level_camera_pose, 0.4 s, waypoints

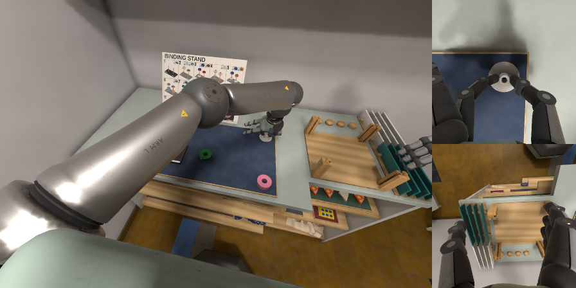R 575 356 232, 0 100 0, -98 0 20, 126, tips 0 -75 145, 23 74 147, 0 74 147, -23 74 147. L 236 561 528, 9 94 33, 96 0 -27, 16, tips 0 18 145, 23 -102 129, 0 -16 146, -23 -103 129. Base. Head 12 50. Camera 596, 0 77 64, 100 0 0
R644589308500600500402500520126t500500500i500500500m500500500r500500500 L559640382509594533596500473016t500500500i500500500m500500500r500500500 B500500500 E500500

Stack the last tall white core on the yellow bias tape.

L559640382509594533596500473000t500490496i500506505m500514493r500506505
